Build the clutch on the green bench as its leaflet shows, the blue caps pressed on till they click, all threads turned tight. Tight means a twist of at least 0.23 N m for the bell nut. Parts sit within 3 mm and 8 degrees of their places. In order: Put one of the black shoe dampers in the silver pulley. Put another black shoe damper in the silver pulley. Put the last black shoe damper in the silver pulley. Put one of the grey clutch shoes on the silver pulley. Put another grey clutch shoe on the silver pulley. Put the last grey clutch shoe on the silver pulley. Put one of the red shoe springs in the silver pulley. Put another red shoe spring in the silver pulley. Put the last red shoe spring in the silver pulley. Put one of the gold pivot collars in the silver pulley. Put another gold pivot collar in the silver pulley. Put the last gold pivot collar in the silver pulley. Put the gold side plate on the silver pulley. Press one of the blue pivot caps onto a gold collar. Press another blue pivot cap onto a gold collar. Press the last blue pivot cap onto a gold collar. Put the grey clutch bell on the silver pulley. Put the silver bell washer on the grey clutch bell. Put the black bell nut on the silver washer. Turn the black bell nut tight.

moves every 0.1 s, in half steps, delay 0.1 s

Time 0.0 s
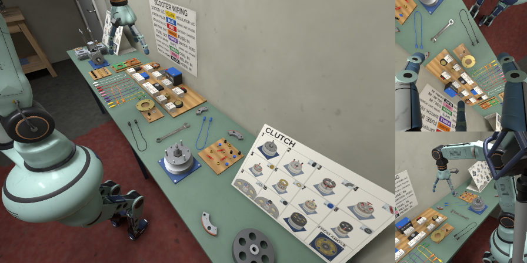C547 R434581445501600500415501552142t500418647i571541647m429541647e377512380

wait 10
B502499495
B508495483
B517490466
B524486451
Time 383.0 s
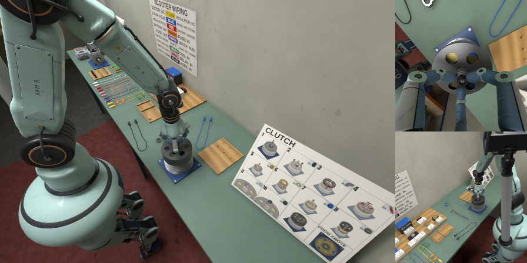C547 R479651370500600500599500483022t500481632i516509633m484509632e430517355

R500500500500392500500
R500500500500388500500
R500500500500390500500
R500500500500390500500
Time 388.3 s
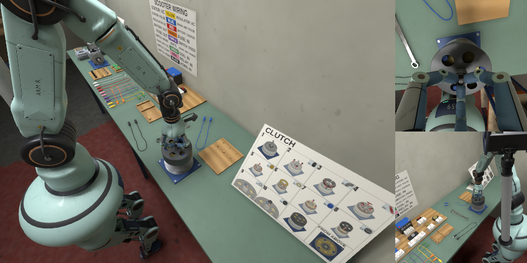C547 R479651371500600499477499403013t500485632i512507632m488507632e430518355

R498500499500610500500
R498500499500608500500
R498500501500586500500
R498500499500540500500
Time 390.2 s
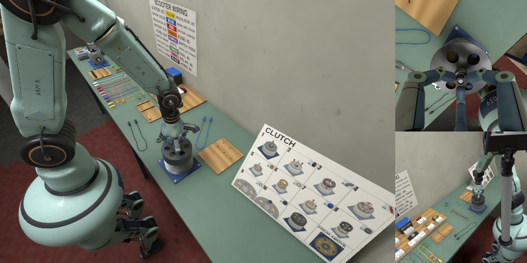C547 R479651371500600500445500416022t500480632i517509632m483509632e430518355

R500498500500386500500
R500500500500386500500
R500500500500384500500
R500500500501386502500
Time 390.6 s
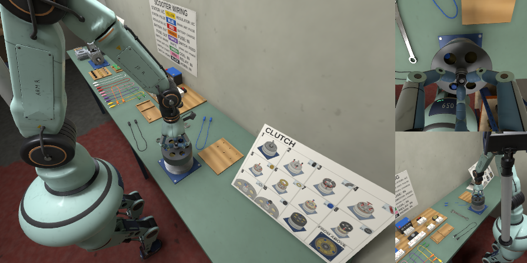C547 R479651371500600499529499404023t500480632i517509632m484509632e430517355

R499500498501386502500
R499500498502384499500
R500500500502386499500
R500500500500386500500
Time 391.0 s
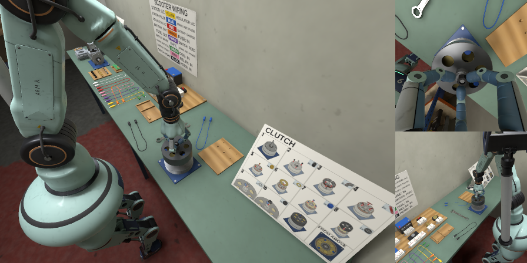C547 R478651370500600500592500461023t500480632i517510632m484509632e430517355

R500500500500386500500
R500500500500386500500
R500500500500386500500
R501500502500386500500
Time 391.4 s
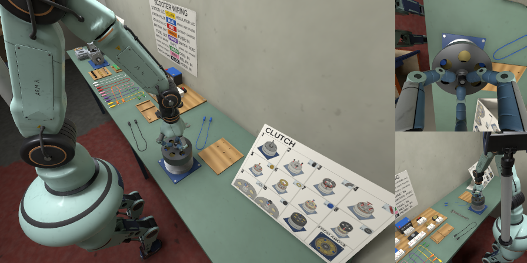C547 R478651370500600500589500545023t500480632i517510632m484509632e430517355

R501500502500384500500
R500500500500386500500
R499500498500386500500
R500500500500384500500
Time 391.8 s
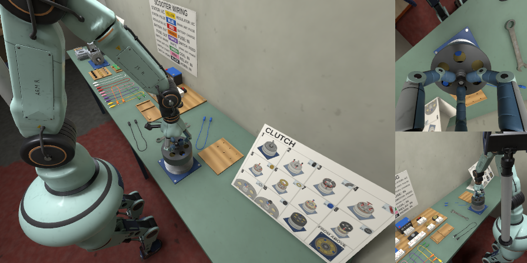C547 R479651371500600500523500597023t500480632i517510632m483510632e430517355

R500500500500384500500
R500500500500384500500
R500500500500386500500
R500500500500386500500
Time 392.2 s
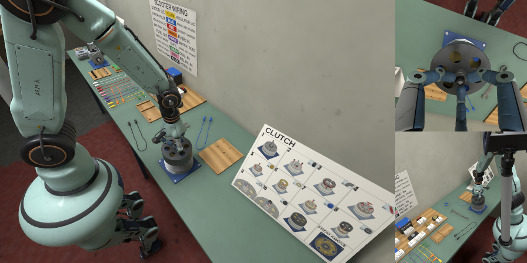C547 R479651371500600500440500580023t500480632i517510632m483510632e430517355

R500500500500412500500
R500500500500456500500
hold
hold
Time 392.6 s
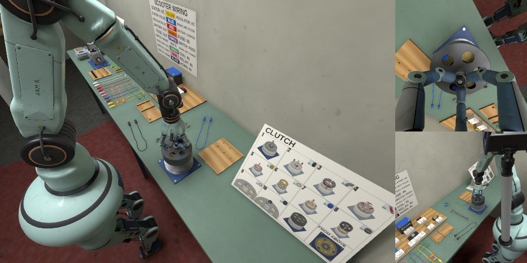C547 R479651371500600500413500550023t500480632i517510632m483510632e430517355

R500500500500500500500t500505500i496498500m504498500
hold
Rt500505500i496498500m504498500
Rt500499500i496498500m504498500
Ri496498500m499500500
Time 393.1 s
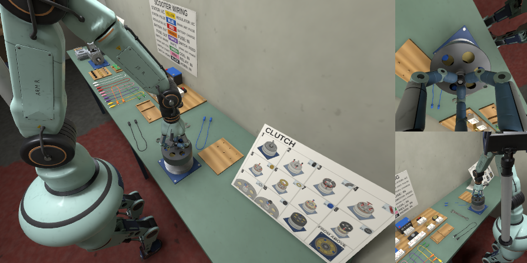C547 R479651371500600500413500550015t500484633i513508632m486508633e430517355

Ri496497500m499500500
Rt500507496i493496495m508495494
Rt500513492i488493489m516491488
R500500500500506500500t500513492i486492487m517490487
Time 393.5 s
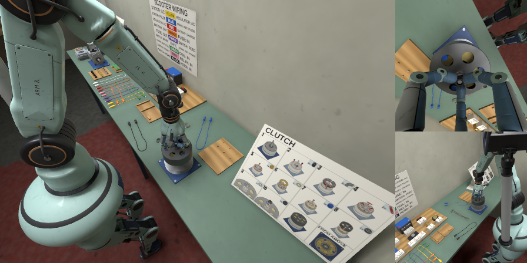C547 R479651371500600500413500550012t500484632i510506632m487507632e430517355

R500498500500540500500i487492488
R500498500500574500500
R500498500500588500500t500512492i486491488m517491487
R500498500498592501500t500513491i484490486m519489485
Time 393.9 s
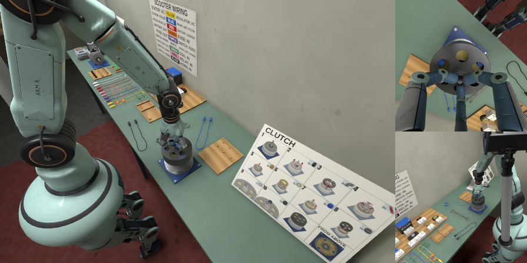C547 R479651371500600500444500583012t500485632i510506632m487507632e430517355

R499498498498594501500t500515489i483489483m521488482
R499498498500592500500i482488482m522488481
R499498498500592500500t500515489
R499498498500588500500
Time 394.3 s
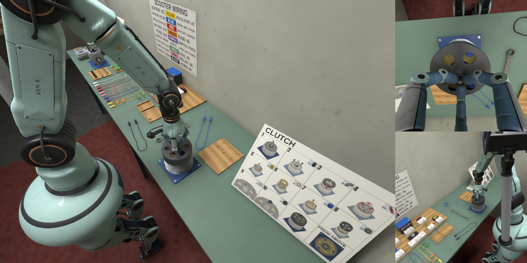C547 R479651371500600500511500599012t500486632i510507632m487507632e430518355

R499498496500566500500
R499498496500544500500
R499498496500534500500
R499498496500530500500
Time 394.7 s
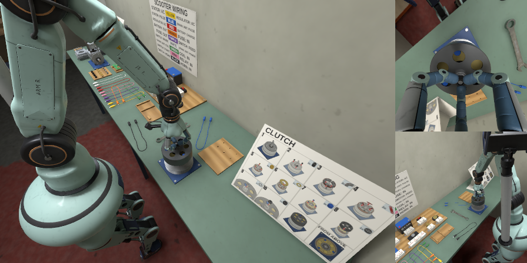C547 R479651371500600499549500587012t500486632i510507632m487508632e430517355

R499498496501530502500
R499498496501532502500
R499498496500530500500
R499498496500530500500
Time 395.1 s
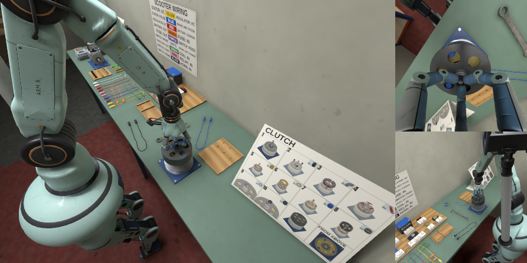C547 R479651371500600500568500573012t500486632i510507632m487508632e430518355

R499498496500532500500
R497498497500532500500
R497498497500530500500
R497498497500530500500
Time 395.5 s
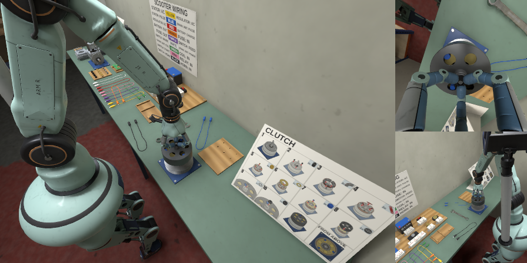C547 R479651371500600500583500555012t500486632i510507632m487508632e430518355

R497498497500530500500
R497498497501532502500
R497498497501532502500i481487481
R497498497500532500500
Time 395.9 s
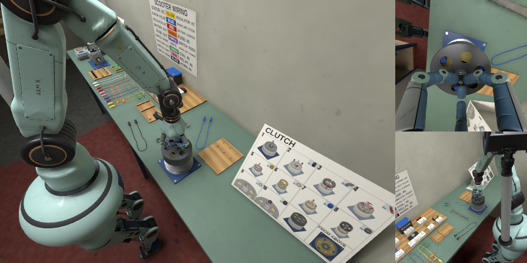C547 R479651371500600500594500534012t500486632i511507632m488508632e430518355

R497498497500530500500
R497498497500530500500
R497498497500532500500
R495498497500530500500
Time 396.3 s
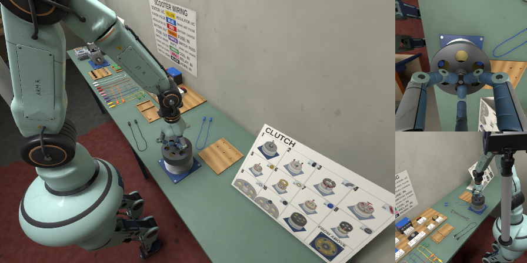C547 R479651371500600500599500511012t500486632i512507632m489509632e430518355

R495498497501522502500
R497498497501516502500i478488479m519485480
R498498499500512500500
R496500499498510501500
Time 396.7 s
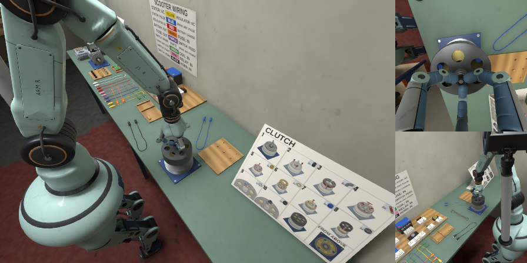C547 R479651371500600500600500498013t500486632i513506633m489510633e430517355

R496500499498510501500
R496498499500512500500
R495498497501512502500m518483480
R495500497501512502500
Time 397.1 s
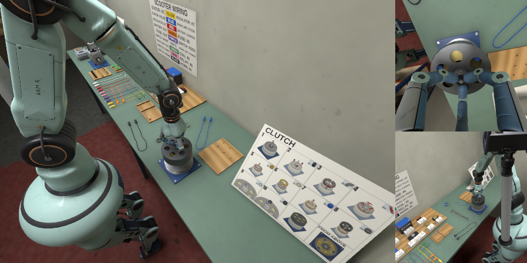C547 R479651371500600500600500490013t500486633i513506633m490510633e430518355

R496500499500510500500
R496498499500510500500
R496500499500512500500t500515489i477490479m518482480
R496500499500512500500
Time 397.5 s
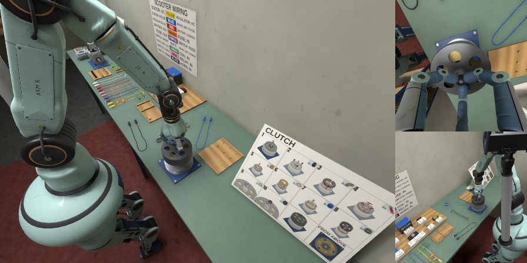C547 R479651371501600500598499483013t500485633i513506633m489510633e430517355

R496500499501512502500
R496500499499512502500
R496500499498510501500
R496500499500510500500i476491479m517481480
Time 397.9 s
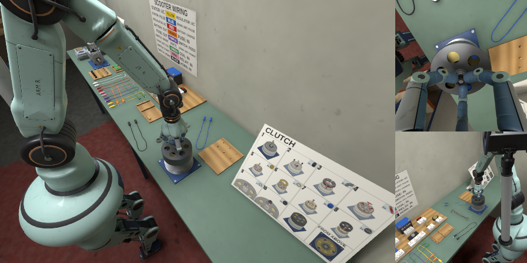C547 R479651371500600499597500475013t500485633i514506633m490510633e430518355

R496500499500512500500
R496500499501512502500
R496500499501512502500
R495500497500512500500i475492479m517479480
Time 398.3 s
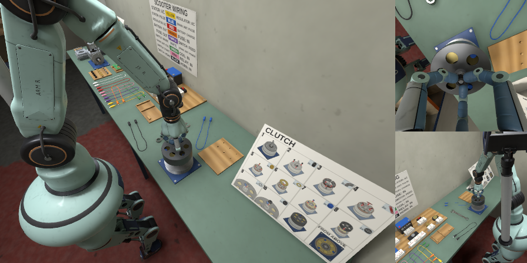C547 R479651371500600500595500467014t500485633i514505633m490511633e430518355

R495500497500512500500
R496500499501512502500
R496500499499512502500i474494478m516478479
R495500497498512501500
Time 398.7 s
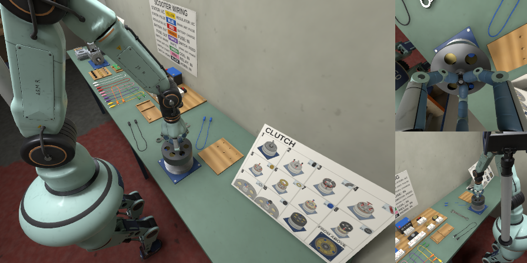C547 R479651371500600499592500460014t500485633i514505633m490511633e430518355

R495500497500520500500
R495500497501528502500
R495500497501532502500i474495478m515476479
R495500497501532502500
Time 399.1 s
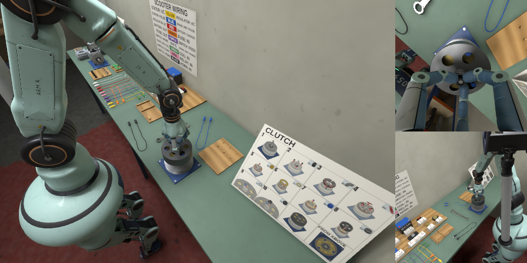C547 R479651371500600499583499444014t500485633i513504632m490512633e430518355

R495500497500532500500i475496479m514475479
R493500498500532500500
R493500498500532500500t500517488i478493482m513474479
R491500498500532500500t500517487i482490484
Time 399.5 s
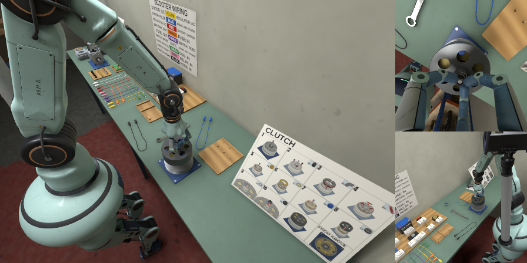C547 R480651371500600499567499426013t500484633i508510630m492512632e430518355

R491498498500532500500
R492498500501530502500
R492498500501522502500i483491485m511473479
R492498500500516500500
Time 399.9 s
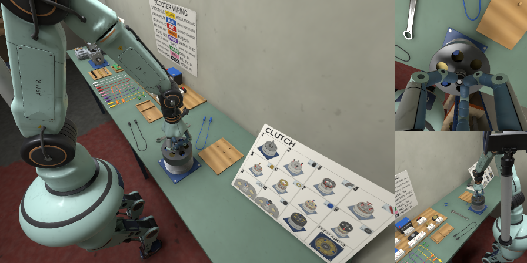C547 R480651370500600500551500414012t500484633i508509630m493512632e431518355

R490498501500512500500
R490498501500512500500i483492486m509473479
R498500501500498500500
hold
